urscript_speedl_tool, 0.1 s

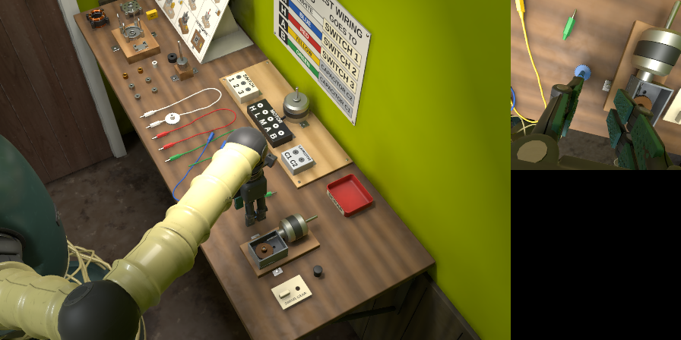R -41 1145 737, 0 100 -1, 48 -1 -88, 44. Camera 1246, -2 80 60, 100 2 0

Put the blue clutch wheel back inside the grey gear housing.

speedl(in_tool([0.006, -0.079, 0.050, 0.00, 0.00, 0.00]), a=5)
rq_move(155)
